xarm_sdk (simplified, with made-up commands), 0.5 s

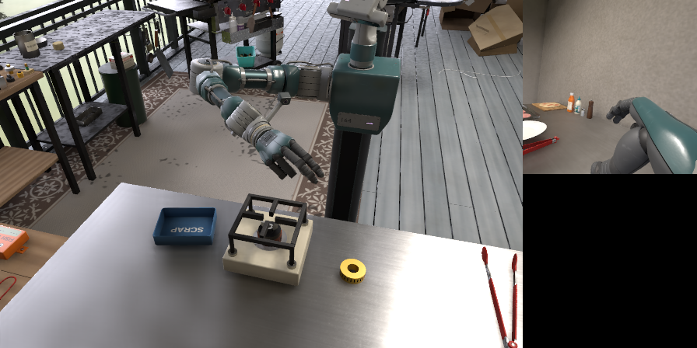R 613 -23 244, 23 76 -60, 75 26 62, 72, tips 15 3 125, 24 90 126, 6 91 125, -10 40 66, -21 39 59. Base. Camera 1265 81 736, -76 -25 -60, -29 96 -3
arm.set_servo_cartesian([613.2, -22.9, 244.0, 134.3, -30.7, 136.5])
arm.set_gripper_position(636)
arm.move_thumb(15.2, 3.4, 124.7)
arm.move_index(23.9, 89.8, 125.6)
arm.move_middle(6.3, 90.6, 125.3)
arm.move_ring(-9.9, 40.2, 66.2)
arm.move_little(-21.0, 38.7, 59.3)
base.move(0.0, 0.0, 0.0)

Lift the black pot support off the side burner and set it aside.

arm.set_servo_cartesian([626.4, -104.0, 178.4, 162.7, -37.7, 104.9])
arm.set_gripper_position(639)
arm.move_thumb(15.3, 3.2, 124.8)
arm.move_index(23.9, 89.1, 125.6)
arm.move_middle(6.3, 90.7, 125.3)
arm.move_ring(-10.0, 40.2, 66.4)
arm.move_little(-21.0, 38.8, 59.1)
base.move(0.2, 0.1, 0.0)
